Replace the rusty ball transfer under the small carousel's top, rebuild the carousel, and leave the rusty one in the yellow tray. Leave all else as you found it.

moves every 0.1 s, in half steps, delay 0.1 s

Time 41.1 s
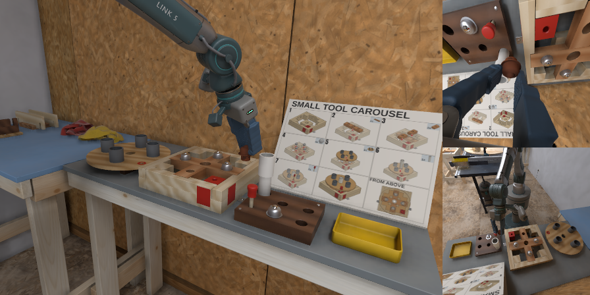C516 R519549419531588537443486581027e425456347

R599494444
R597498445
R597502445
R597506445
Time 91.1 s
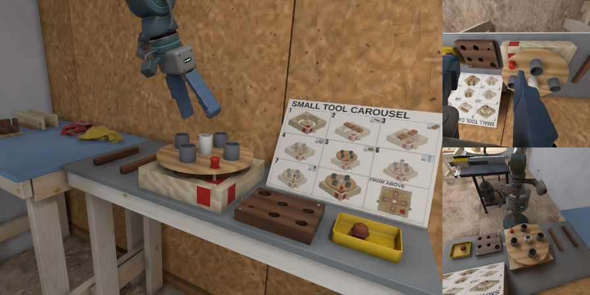C516 R480528411526593524433500574090e396440334

hold
hold
hold
hold
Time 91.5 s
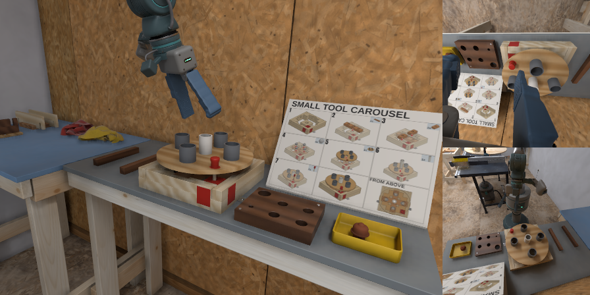C516 R480528410526593524433500574090e396440334

hold
hold
hold
hold
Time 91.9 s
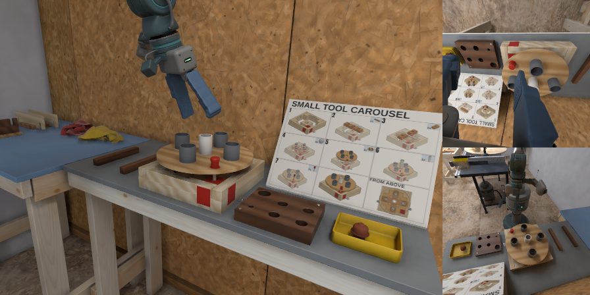C516 R480528410526593524433500574090e396440334

done
